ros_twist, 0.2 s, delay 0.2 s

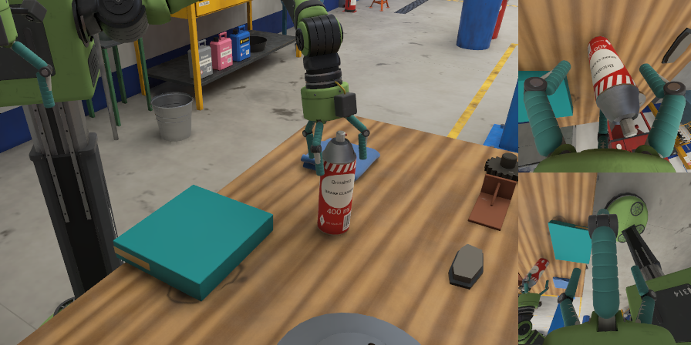R 407 68 321, 0 0 -100, 0 -100 0, 102. L 339 563 136, 23 9 -97, 14 98 12, 102. Camera 1039 291 566, -84 16 -52, 20 98 -2

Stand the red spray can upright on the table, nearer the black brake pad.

right_twist: {linear: {x: 0.000, y: 0.000, z: 0.000}, angular: {x: 0.00, y: 0.00, z: 0.00}}
right_gripper: {position: 0.102}
left_twist: {linear: {x: 0.000, y: 0.002, z: -0.001}, angular: {x: 0.00, y: 0.00, z: 0.00}}
left_gripper: {position: 0.062}
